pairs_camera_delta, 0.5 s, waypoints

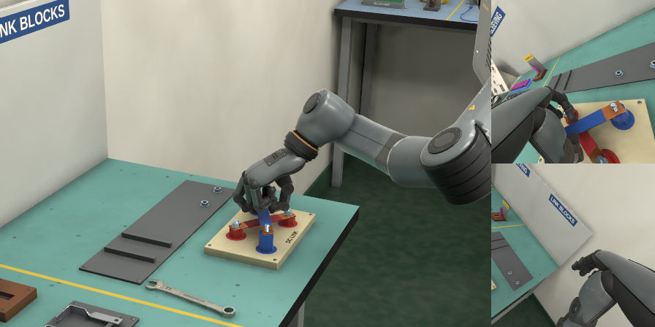R 96 -397 1627, -2 92 39, -100 -5 8, 96, tips 17 -13 122, 29 106 124, 6 107 125, -18 107 121. L 31 92 1501, -3 92 39, 97 -8 25, 9, tips 17 -28 108, 25 -63 109, 6 -45 63, -13 -42 57. Camera 719, 2 -92 -39

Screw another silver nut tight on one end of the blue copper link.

R: position x=+0 y=+0 z=+0 | L: position x=-17 y=-24 z=+10 rotation rx=+0.2 ry=+0.4 rz=+0.6 grip=-1 thumb thumb_x=+0 thumb_y=-1 thumb_z=+0 index index_x=+0 index_y=-2 index_z=+0 middle middle_x=+0 middle_y=+1 middle_z=+11 ring ring_x=+0 ring_y=+1 ring_z=+9
